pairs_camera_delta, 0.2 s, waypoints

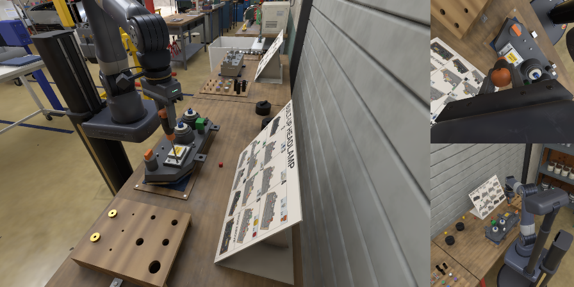R -136 -65 576, 3 78 62, -76 -39 53, 32. Base. Camera 1417, -3 -78 -63

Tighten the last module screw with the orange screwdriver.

position x=+0 y=+0 z=-1 rotation rx=-0.1 ry=-2.0 rz=-1.5 grip=-32 | base forward=+0 left=+0 turn_left=+0.0
